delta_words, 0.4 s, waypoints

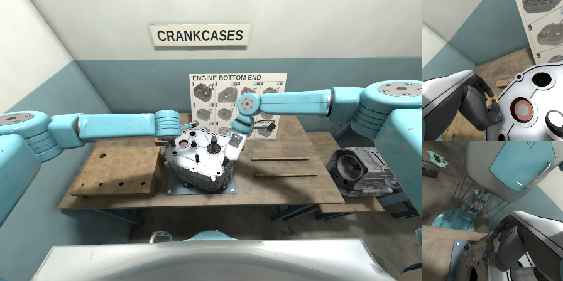R 77 472 255, 0 100 0, -55 0 -84, 7, tips 18 31 106, 18 63 108, 7 43 74. L -174 472 353, 0 100 0, 66 0 -75, 7, tips 18 -31 106, 18 -63 108, 6 -44 74. Base. Camera 653, 0 79 61, 100 0 0

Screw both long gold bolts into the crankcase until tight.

R right 0 tipaway 0 close 4t500504500i500496500m500500500 L right 0 tipaway 0 close 4t500497501i501504500m500500500 B500500500
